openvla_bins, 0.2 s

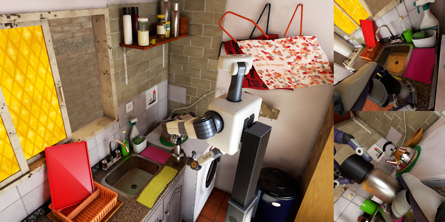R 45 325 1818, -98 -13 13, 18 -45 87, 14, tips 15 22 121, 20 56 123, 7 47 123, -12 53 120, -27 73 109. L 80 229 1760, -3 88 47, 94 -13 31, 46, tips 16 -15 124, 20 -75 125, 4 -76 125, -12 -67 121, -28 -83 110. Base. Camera 1211, 1 -89 -46

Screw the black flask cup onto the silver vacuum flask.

128 128 128 128 128 128 1 128 128 128 128 128 128 128 128 128 128 128 128 128 128 128 130 128 129 126 202 166 82 128 124 125 128 131 127 128 129 127 128 129 128 128 128 128 128 128 128
